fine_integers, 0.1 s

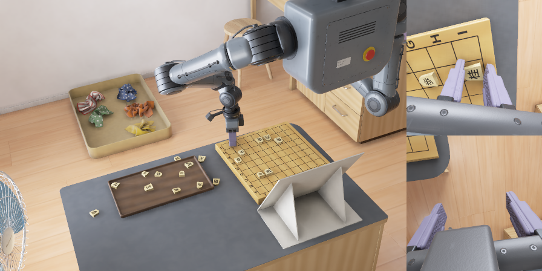R 376 -168 194, 25 21 -95, 97 -3 25, 94. L 322 205 47, 0 0 -100, 90 -45 0, 30. Base. Camera -1150 994 1305, 74 -33 -59, -45 -89 -7
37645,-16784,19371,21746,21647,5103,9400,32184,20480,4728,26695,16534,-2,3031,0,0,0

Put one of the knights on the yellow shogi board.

37625,-16815,19357,21744,21647,5102,9400,32258,20417,4228,26680,16534,2,4531,1,-3,-2
